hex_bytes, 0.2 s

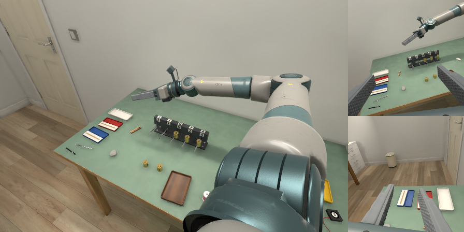R -166 446 713, -91 33 24, 34 29 90, 50. L -480 307 248, 54 30 79, 81 4 -58, 128. Camera 744, 0 62 78, 100 0 0

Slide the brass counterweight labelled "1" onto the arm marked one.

7018488346E690E8F89BF800800800800800800000
